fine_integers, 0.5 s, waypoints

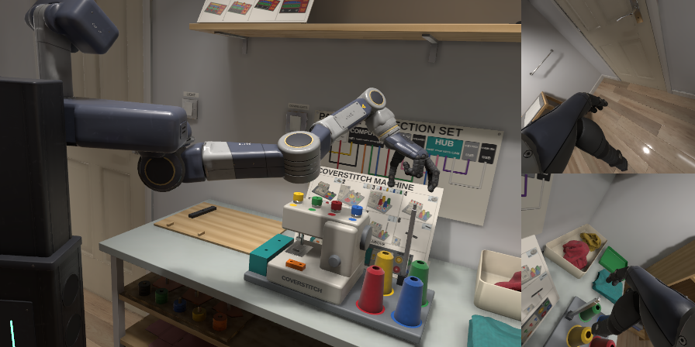R 220 -821 314, -5 -8 -100, -48 -87 10, 83, tips 15 -1 125, 24 95 126, 6 98 125, -10 40 66, -22 39 59. L 488 269 252, 0 0 -100, -86 -50 0, 96, tips 15 12 123, 21 -106 124, 4 -106 125, -13 -107 122, -28 -104 102. Base. Camera -779 -423 579, 97 0 -25, 1 -100 6
21988,-82097,31402,29551,-7570,-497,8268,1481,-74,12476,2357,9546,12584,607,9840,12546,-1005,4003,6580,-2181,3870,5922,48810,26909,25167,-27219,15669,-4,9600,1506,1200,12308,2111,-10565,12424,396,-10619,12530,-1255,-10690,12154,-2815,-10438,10222,0,0,0

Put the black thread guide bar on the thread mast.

30054,-73314,31098,30383,-2724,-366,4340,1477,1981,12461,2357,7490,12572,604,7569,12547,-1010,4076,6510,-2158,3871,5924,48812,26931,25155,-27231,15675,-2,9600,1504,1197,12309,2112,-10564,12424,395,-10617,12531,-1257,-10692,12153,-2816,-10436,10223,-18,12,-1
